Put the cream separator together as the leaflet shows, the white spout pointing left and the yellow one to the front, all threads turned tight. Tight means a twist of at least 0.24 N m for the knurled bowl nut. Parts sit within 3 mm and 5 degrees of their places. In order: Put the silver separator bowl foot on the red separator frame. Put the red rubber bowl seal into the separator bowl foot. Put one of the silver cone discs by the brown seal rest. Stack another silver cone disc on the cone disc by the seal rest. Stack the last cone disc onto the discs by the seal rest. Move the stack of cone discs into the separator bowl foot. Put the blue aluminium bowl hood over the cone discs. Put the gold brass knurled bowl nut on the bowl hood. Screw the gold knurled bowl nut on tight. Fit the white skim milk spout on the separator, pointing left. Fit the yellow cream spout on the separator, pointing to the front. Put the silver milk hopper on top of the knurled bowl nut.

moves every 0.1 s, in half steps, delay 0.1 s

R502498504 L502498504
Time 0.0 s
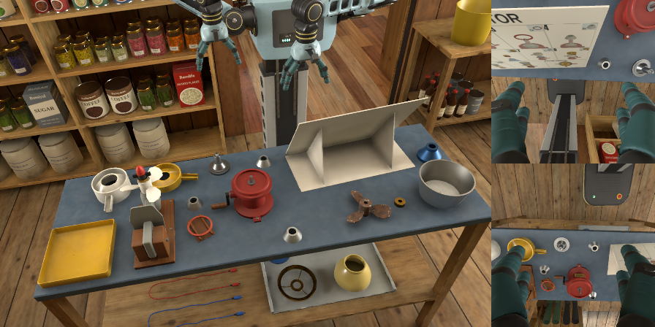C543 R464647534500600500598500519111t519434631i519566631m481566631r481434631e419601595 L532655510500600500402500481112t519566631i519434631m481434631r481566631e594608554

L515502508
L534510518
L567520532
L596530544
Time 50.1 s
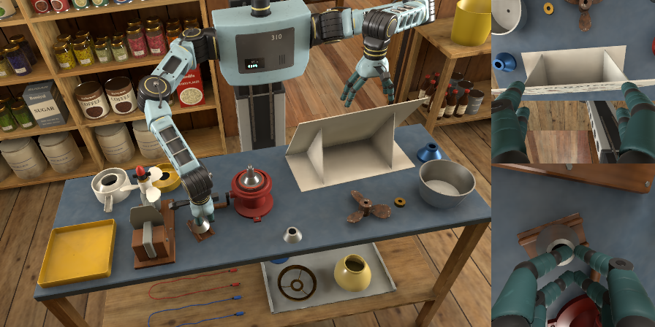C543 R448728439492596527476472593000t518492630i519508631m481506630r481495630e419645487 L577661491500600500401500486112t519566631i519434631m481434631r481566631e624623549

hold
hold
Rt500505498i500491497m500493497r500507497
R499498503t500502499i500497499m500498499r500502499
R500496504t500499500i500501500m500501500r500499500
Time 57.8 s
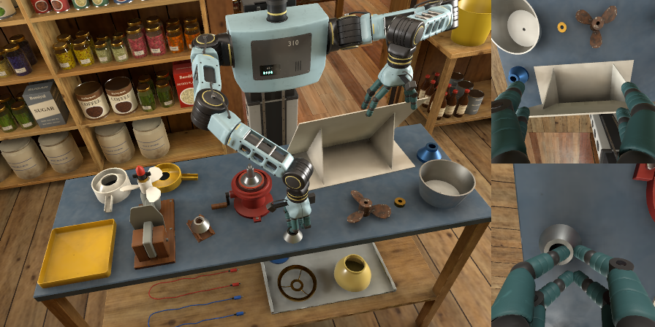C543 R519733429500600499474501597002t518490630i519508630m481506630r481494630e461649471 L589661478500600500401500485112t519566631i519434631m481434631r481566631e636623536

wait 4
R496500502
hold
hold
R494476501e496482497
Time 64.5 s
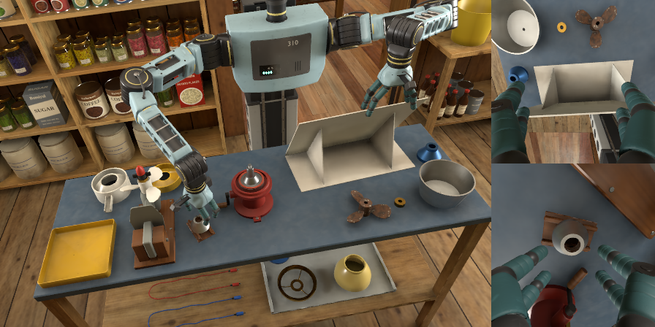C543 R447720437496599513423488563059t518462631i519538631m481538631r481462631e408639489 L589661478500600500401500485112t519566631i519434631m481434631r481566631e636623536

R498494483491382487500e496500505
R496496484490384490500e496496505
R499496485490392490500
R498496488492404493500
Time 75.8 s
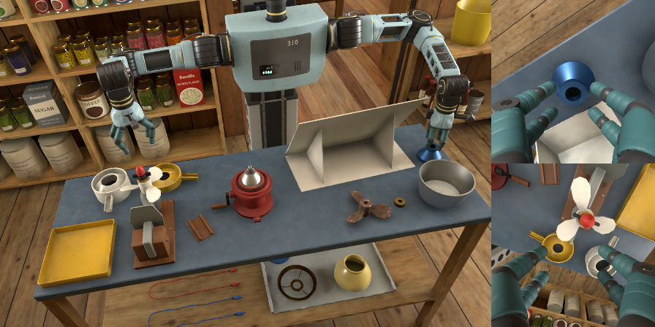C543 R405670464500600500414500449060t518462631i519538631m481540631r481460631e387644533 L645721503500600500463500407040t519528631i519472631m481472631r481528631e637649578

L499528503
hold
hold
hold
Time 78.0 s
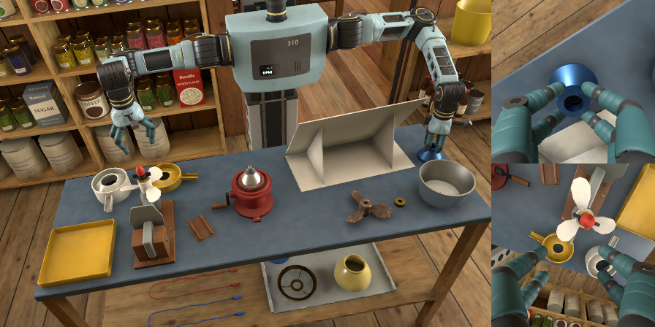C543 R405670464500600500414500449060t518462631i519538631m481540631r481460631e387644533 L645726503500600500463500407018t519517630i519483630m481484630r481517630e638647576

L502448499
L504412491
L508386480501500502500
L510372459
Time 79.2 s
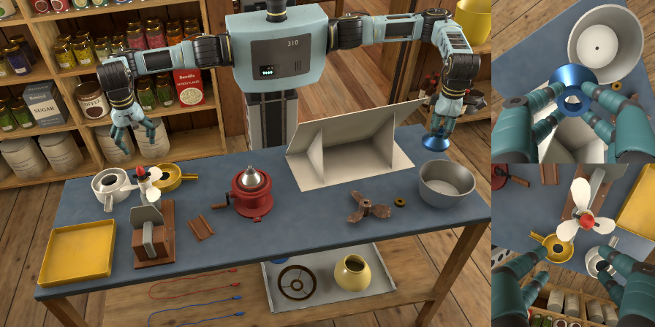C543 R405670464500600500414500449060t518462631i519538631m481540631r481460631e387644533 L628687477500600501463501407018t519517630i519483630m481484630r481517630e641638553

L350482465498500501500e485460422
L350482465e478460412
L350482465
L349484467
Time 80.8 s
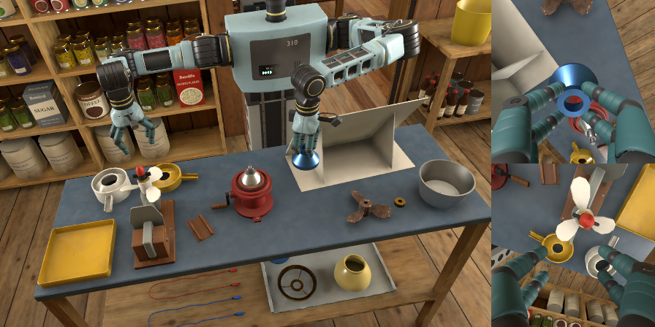C543 R405670464500600500414500449060t518462631i519538631m481540631r481460631e387644533 L524678455501600501463501407018t519517630i519483630m481484630r481517630e594619494

L346500514
L356500515
L372500514
L399498511
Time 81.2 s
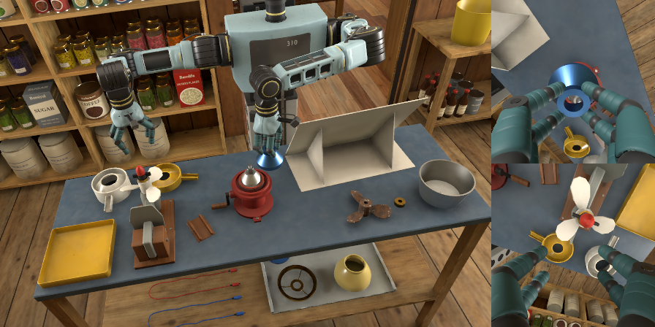C543 R405670464500600500414500449060t518462631i519538631m481540631r481460631e387644533 L498678458501600501463501407018t519517630i519483630m481484630r481517630e570620490

L428498509
L460498506
Li501514495m501513495r501486495
hold
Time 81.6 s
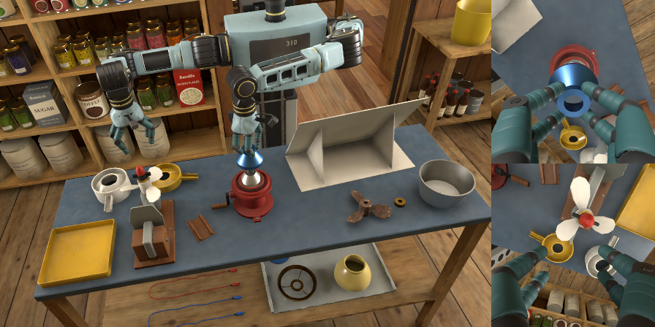C543 R405670464500600500414500449060t518462631i519538631m481540631r481460631e387644533 L486678459500600500463500407018t519517630i519483630m481484630r481517630e556622492

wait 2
Li501514495m501513495r501486495
Li501514495m501513495r501486495
Li501514495m501513495r501486495
L504498503i501514495m501513495r501486495
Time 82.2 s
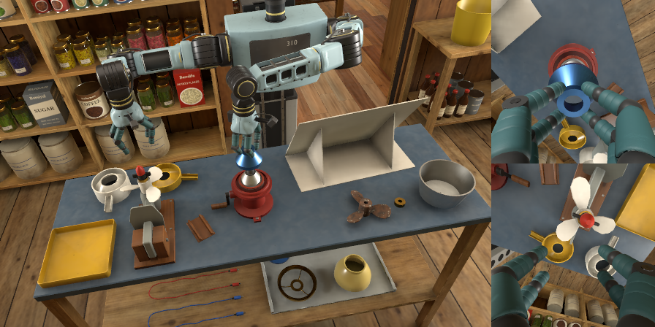C543 R405670464500600500414500449060t518462631i519538631m481540631r481460631e387644533 L486678459500600500463500407018t519517630i519483630m481484630r481517630e556622492

Li501514494m501513495r501486494
Li501514494m501513495r501486494
Li501514495m501513495r501486495
Li501514495m501513495r501486495
Li501514495m501513495r501486495
Li502514495m502513495r502486495
L502508504i502514495m502513496r502486495
L503524505499500498500i502514495m502513496r502486495
L503546505t499492497i502514495m502513495r502486495
L503568505i502514495m502513495r502486495
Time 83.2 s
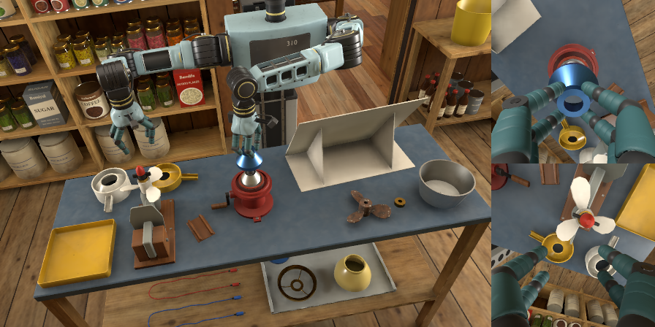C543 R405670464500600500414500449060t518462631i519538631m481540631r481460631e387644533 L486679459500600500463500407018t519517630i519483630m481484630r481516630e556622491

L502574504i502514495m502513495r502486495
L502568504i502514495m502513495r502486495
L504554503498500501500i502514495m502513495r502486495
L502542504i502514495m502514495r502486495
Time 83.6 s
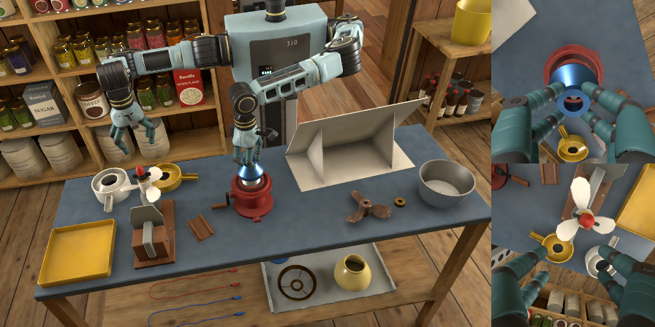C543 R405670464500600500414500449060t518462631i519538631m481540631r481460631e387644533 L486691459501600500463500407018t519517630i519483630m481484631r481516630e556628490

L502528504i502514495m502514495r502486495
L502514504i502514495m502514495r502486495
Li502514495m502513495r502486495
Li502514494m502513494r502486494
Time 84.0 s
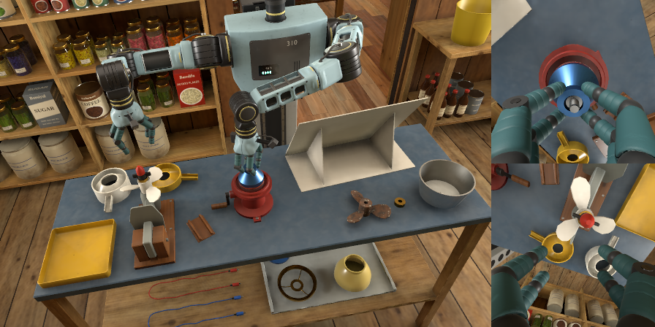C543 R405670464500600500414500449060t518462631i519538631m481540631r481460631e387644533 L486697459500600499463500407018t519517630i519484630m481484631r481517630e556630490

Li502514494m502513494r502486494
Li502514495m502513495r502486495
Lt499494498i501510496m501510496r501489496
Lt500498500i500503499m500503499r500496499
Lt500501500i500499500m500499500r500501500
Lt500503500i500497500m500497500r500503500
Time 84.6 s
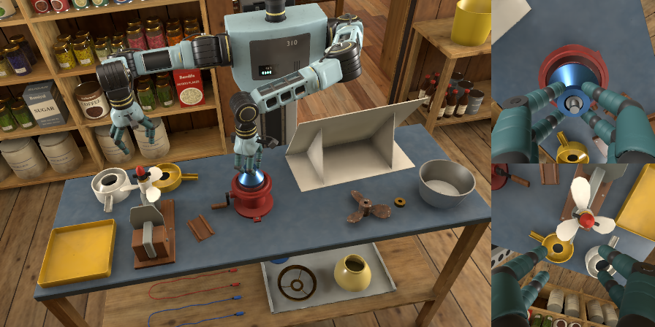C543 R405670464500600500414500449060t518462631i519538631m481540631r481460631e387644533 L486697459500600499463500407018t519518630i519483630m481484630r481517630e556630490

Lt500504500i500496500m500496500r500504500
hold
hold
Li500498500m500497500r500502500
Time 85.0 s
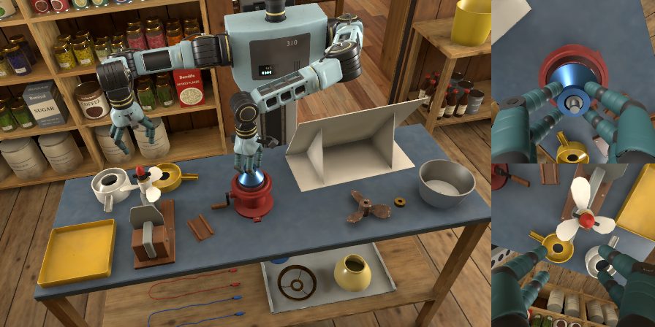C543 R405670464500600500414500449060t518462631i519538631m481540631r481460631e387644533 L486697459500600499463499407028t519522630i519478630m481479631r481522631e556630490

Lt500501500i500498500m500497500r500502500
Lr500502500
Lt500502500m500498500r500502500
Li500499500
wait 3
R502488504e501496497 L503488501e494486501
R502472504e501478497 L501472502e495470503
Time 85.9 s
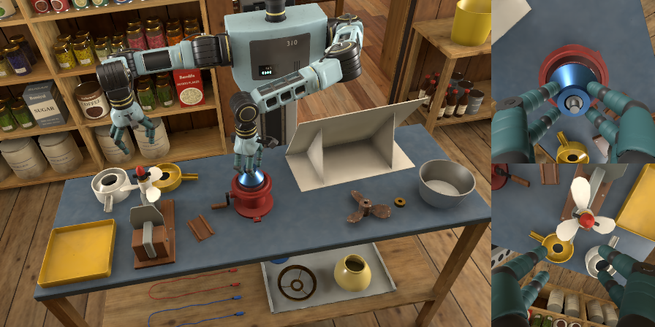C543 R405669464500600500414500449060t518462631i519538631m481540631r481460631e387644533 L486697459500600499463500407031t519524630i519477630m481476631r481524631e556630490

R501452502e500460496 L502454504e495454503
R502442504e500452496 L502444504e496452502
R502440504e500450496 L504442503e496450502
R504448503e501454497 L504448503e496454500
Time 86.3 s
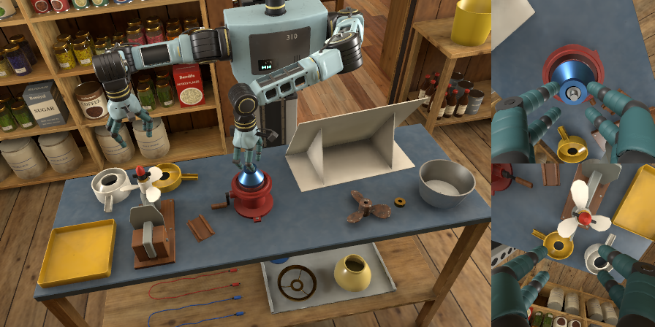C543 R405661464500600500414500448060t518462631i519538631m481540631r481460631e387637532 L486688459500600499463499407031t519524630i519477630m481476631r481524631e556621490

R503456501e500454500 L502456504e496456500
R501468502e499458503 L502466504e495464498
hold
R502492504
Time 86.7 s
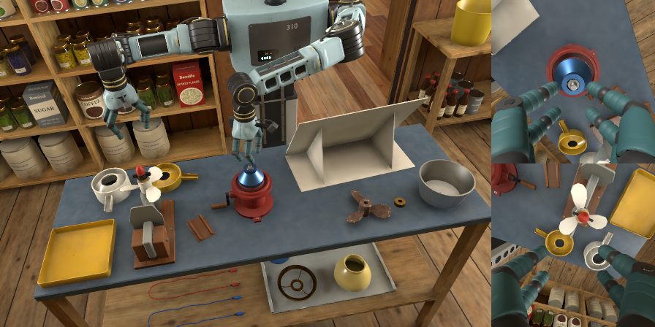C543 R405655464500600500414500449060t518462631i519538631m481540631r481460631e387630532 L486682459500600499463499407031t519524630i519477630m481476631r481524631e556615490

hold
hold
hold
hold
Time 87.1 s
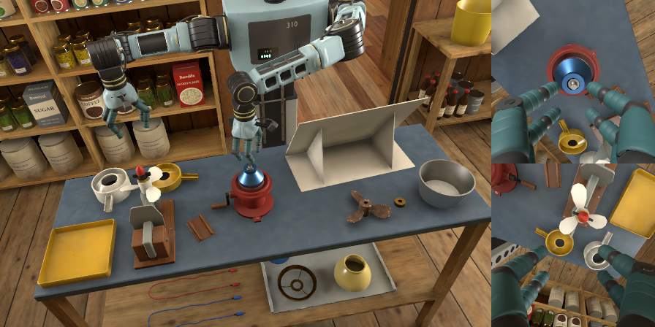C543 R405655464500600500414500449060t518462631i519538631m481540631r481460631e387629532 L486682459500600499463500407031t519524630i519477630m481476631r481524631e556615490

R502498504 L523492501t500497500i500503500m500504500r500496500
L549482499
L585470498t500497501i500503501
L613460494t500498500i500504499m500504499r500496499
L633454495t500499500i500501500m500500501r500499500
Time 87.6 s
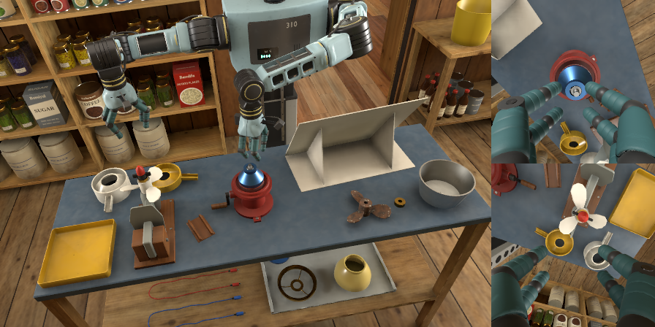C543 R404655464500600500414500449060t518462631i519538631m481540631r481460631e387629533 L493680459500600499463499407026t519521631i519479631m481480631r481521631e563612489

L644452494t500497499i500505499m500506499r500494499
L648458493t500500501i500499501m500499501r500501501
L651472494
L648504493
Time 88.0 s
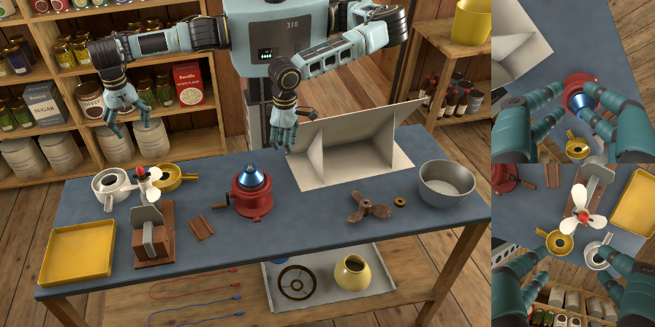C543 R405655464500600500414500449060t518462631i519538631m481540631r481460631e387629533 L519672456499600498463498407022t519520631i519482631m481482631r481518630e590606492

L644538494
L637568493m500499500
L630584494
L627592496502500499500e572538537
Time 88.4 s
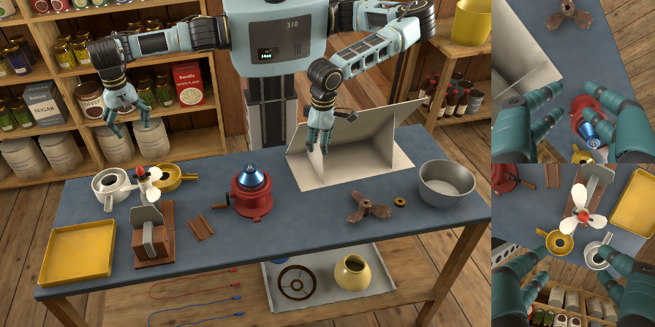C543 R405655464500600500414500449060t518462631i519538631m481540631r481460631e387629533 L540677455500600499463499407024t519520632i519480631m481480631r481520631e604609497

L625594497e563538537
L624594495e556540536
L622594496e552544538
L624594495e543544534
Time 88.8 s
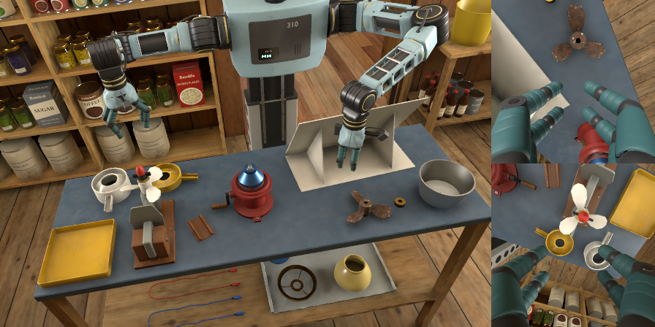C543 R405655464500600500414500449060t518462631i519538631m481540631r481460631e387629533 L561693453500600500463500407024t519520632i519480631m481480631r481520631e616616503

L624594495e538542534
L624594495e531542529
L622592496e525538525
L616588497
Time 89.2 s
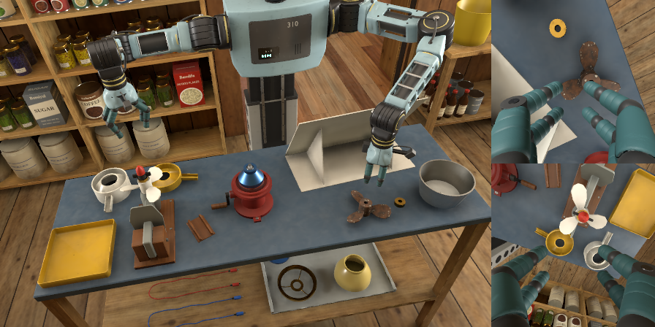C543 R405655464500600500414500449060t518462631i519538631m481540631r481460631e387629533 L585711451500600500463500407024t519520632i519480631m481480631r481520631e624625510

L605580496
L582562497
L558544498
L534524500
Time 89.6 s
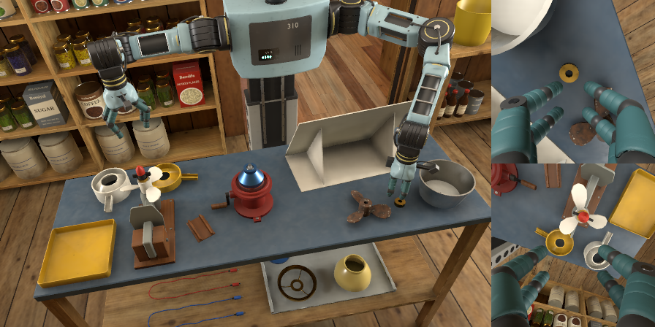C543 R405655464500600500414500449060t518462631i519538631m481540631r481460631e387630532 L601724450499600500463500407024t519520632i519480631m481480631r481520631e626631512

hold
hold
hold
L499500503500500500500
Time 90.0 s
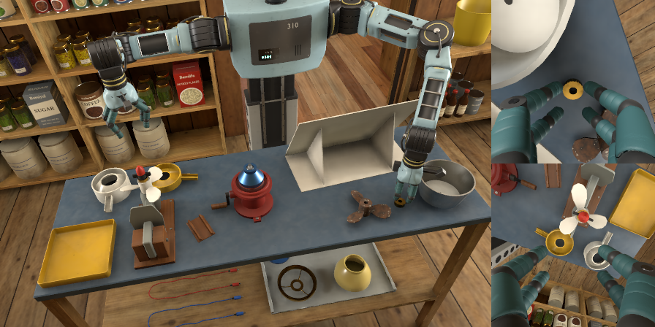C543 R405655464500600500414500449060t518462631i519538631m481540631r481460631e387630532 L604726450500600500463500407024t519520632i519480631m481480631r481520631e626631513

hold
L499510503
L499530503
L499546503
L499548503
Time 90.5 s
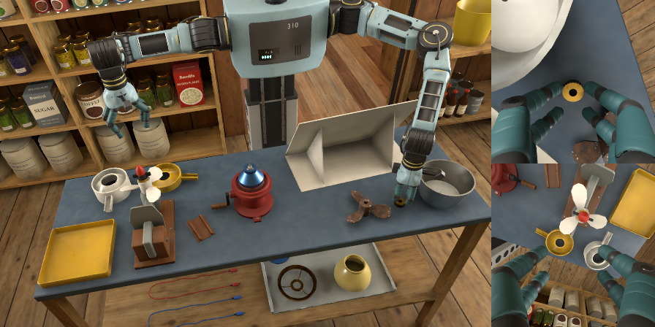C543 R405655464500600500414500449060t518462631i519538631m481540631r481460631e387630532 L604730450500600500463500407024t519520632i519480631m481480631r481520631e625634511

L498536501
L499520503
hold
hold
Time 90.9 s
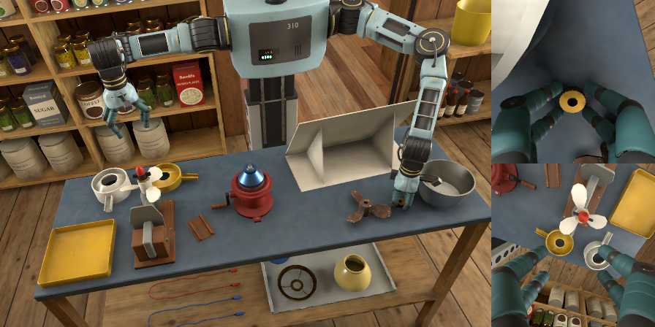C543 R405655464500600500414500449060t518462631i519538631m481540631r481460631e387630532 L604735450500600500463500407024t519520632i519480631m481480631r481520631e623636510

hold
hold
Lt499494500i500505500m500505500r500495500
hold
Lt500493500i500506500m500505500r500495500
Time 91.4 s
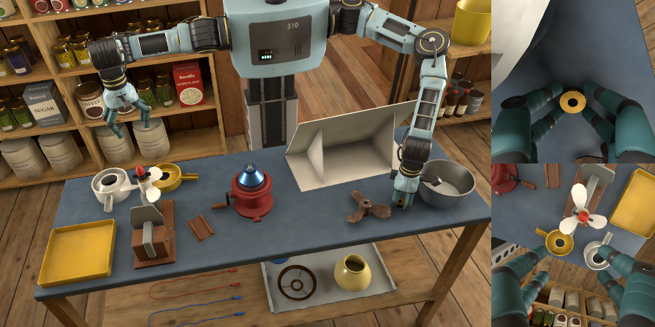C543 R405655464500600500414500449060t518462631i519538631m481540631r481460631e387630532 L604735450500600500463500407021t519518632i519482631m481482631r481518631e623636510

Lt500493500i500506500m500505500r500495500
Lt500493500i500505500m500505500r500495500
Lt500493499i500506500m500505500r500495500
L501500502t500499499i500501500m500506500r500497500
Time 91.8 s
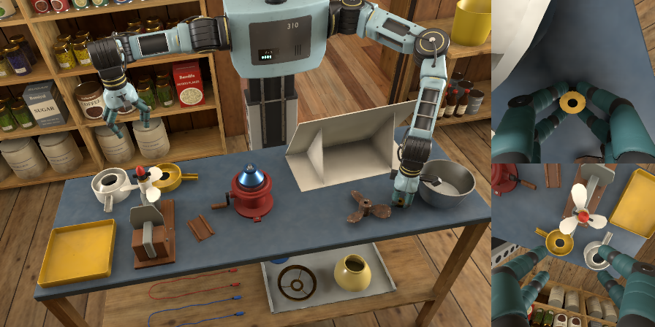C543 R405655464500600500414500449060t518462631i519538631m481540631r481460631e387630532 L604735450500600500463500407008t519511632i519487632m481486632r481513631e623636510

Lm500507499r500500499
Lm500507499
Lm500508498r500500499
Lt500497499i500504499m500505498r500495499
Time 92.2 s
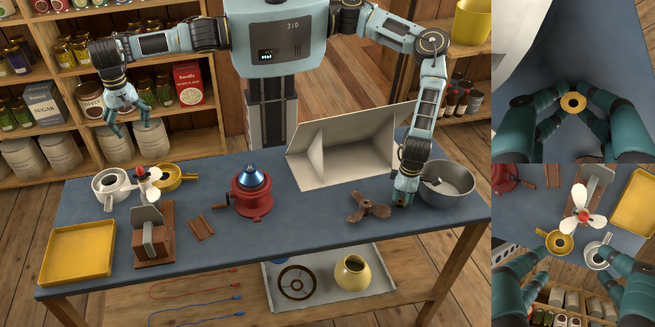C543 R405655464500600500414500449060t518462631i519538631m481540631r481460631e387630532 L604735450500600500463500407008t519512631i519488632m481489632r481514631e623636510

Lt500492497i500512496m500512495r500488496
Lt500487494i500518491m500519490r500481491
Lt499486494i500520490m500521489r500480490
hold
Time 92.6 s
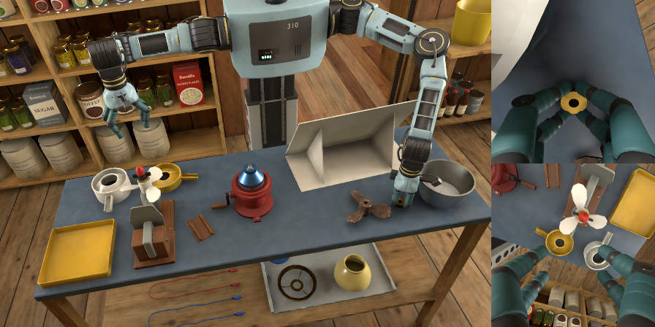C543 R405655464500600500414500449060t518462631i519538631m481540631r481460631e387630532 L604735450500600500463500407002t520509630i519491631m481492631r481510630e623636510

Lt499489495i500517491
Lt499493497i500512494m500512494r500488495
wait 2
L497474504500498500500
L490448503500496500500
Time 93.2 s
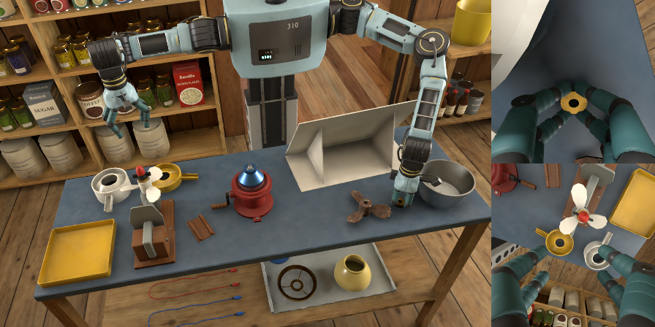C543 R405655464500600500414500449060t518462631i519538631m481540631r481460631e387630532 L604735450500600500463500407001t520508630i519491630m481492631r481510630e623636510

L463418504500484500500
L435402505500470500500t499492496i500514493m500515492r500486493
L404396508500456500500t499490495i500516492m500516491r500484492e493448488
Re499490503 L385396509501448502500t499489495i500518491m500518490r500482491e484448479
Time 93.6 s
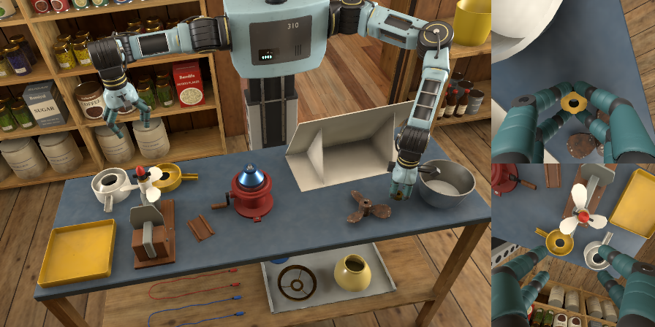C543 R405655464500600500414500449060t518462631i519538631m481540631r481460631e387630532 L597722451500600499474499403001t520508630i519491630m481492631r481510630e625628512

L374400510503442501500
L370404511503440501500
L368404511503440501500
L368404511501440502500
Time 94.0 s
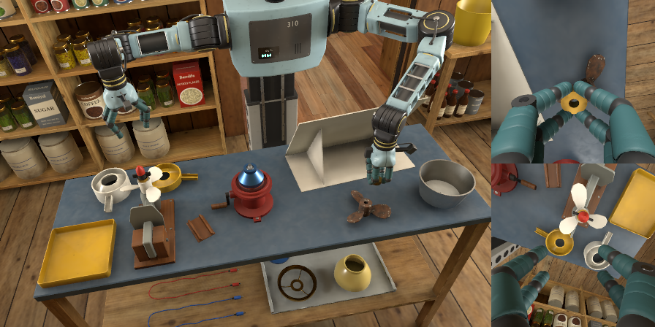C543 R405655464500600500414500449060t518462631i519538631m481540631r481460631e387629533 L579707452500600499503499400000t520508630i519491630m481493630r481510630e622622508

L368402511501440502500
L368402511501440502500e430454453
L370404511500440500500e422450455
L368406511500438500500e415448459
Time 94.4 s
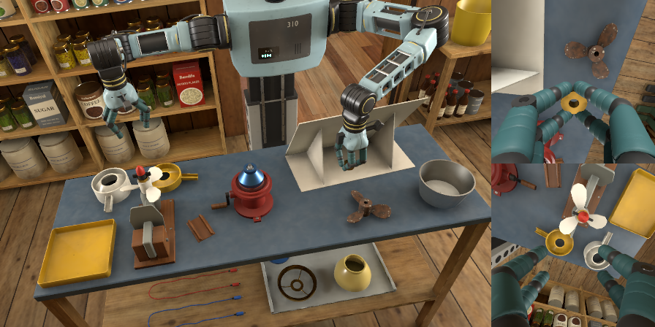C543 R405655464500600500414500449060t518462631i519538631m481540631r481460631e387629533 L554689454500600500541500409000t520508630i519491630m481493630r481510630e610612499

L363416512501436502500
L360434513501434502500
L355472514501434502500
L351508514501432502500
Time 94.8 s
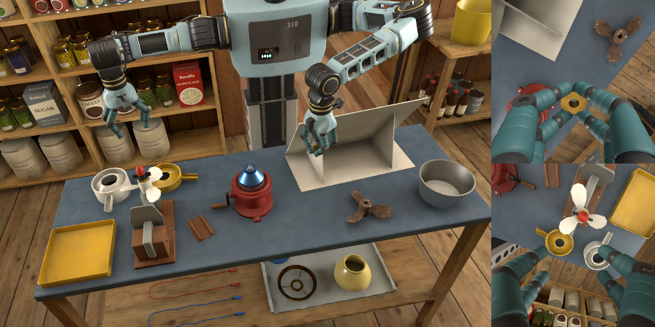C543 R405655464500600500414500449060t518462631i519538631m481540631r481460631e387629533 L533676455501600500569499427000t520508630i519491630m481493630r481510630e597607494

L349538515501430502500
L350550512499430503500
L359554512498434501500
L372550511496440502500
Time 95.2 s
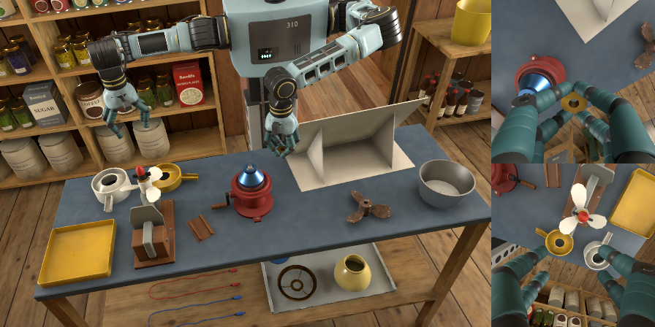C543 R405655464500600500414500449060t518462631i519538631m481540631r481460631e387629533 L508680457501600501592500461000t520508630i519491630m481493630r481510630e575609489

L399540511496454502500
L428528509497466504500
L461516507497480504500
hold
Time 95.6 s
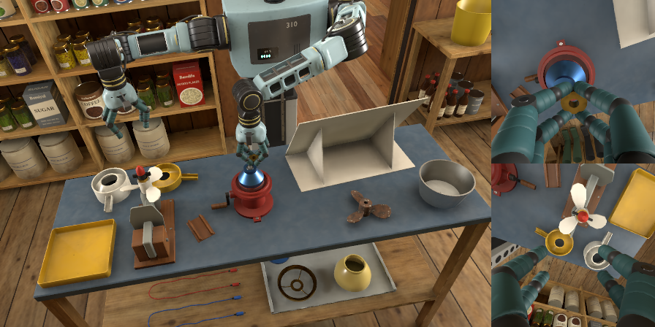C543 R404655464500600500414500449060t518462631i519538631m481540631r481460631e387629533 L488687459501600501599499490000t520508630i519491630m481493630r481510630e556615490

hold
hold
hold
L501498502
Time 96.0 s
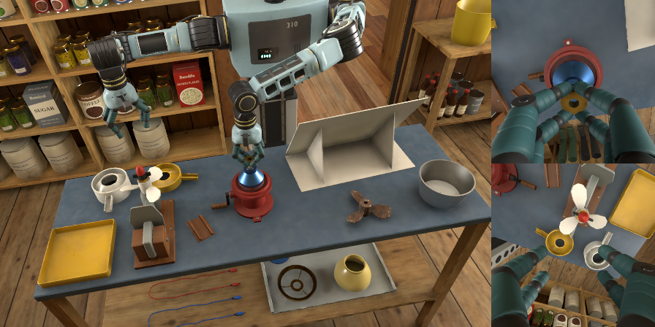C543 R405655464500600500414500449060t518462631i519538631m481540631r481460631e387629533 L486689459500600500600500494000t520508630i519491630m481493630r481510630e554615490

L500502500
L502510499502500499500
L502512499
hold
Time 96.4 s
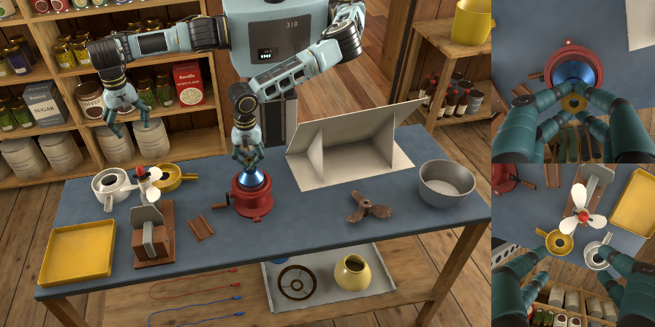C543 R405655464500600500414500449060t518462631i519538631m481540631r481460631e387629533 L486690459500600501600500494000t520508630i519491630m481493630r481510630e554616490

hold
L502500504
hold
hold
L502498504501524502500
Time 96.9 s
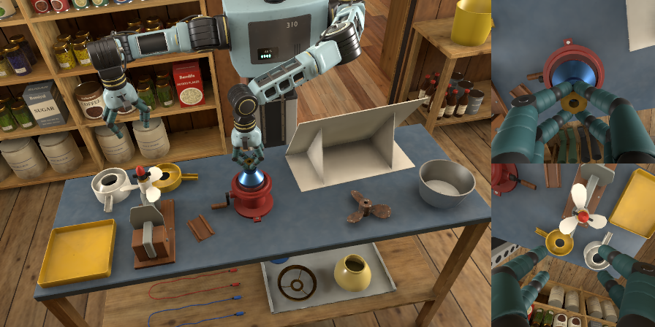C543 R405655464500600500414500449060t518462631i519538631m481540631r481460631e387629533 L486690458500600501600500494000t520508630i519491630m481493630r481510630e553617490

L502500504501568502500
L502502504501606502500
L504502503499628503500
L504502503499634503500
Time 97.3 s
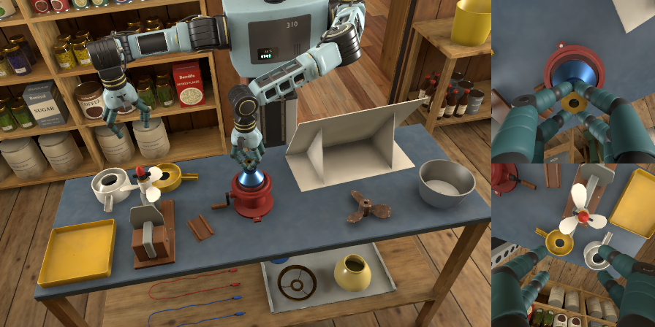C543 R405655464500600500414500449060t518462631i519538631m481540631r481460631e387629533 L486691459500600502589501455000t520508630i519491630m481493630r481510630e554618490

L502504504499636503500
L501504502498636501500
L501502502498636501500
L501500502498636501500
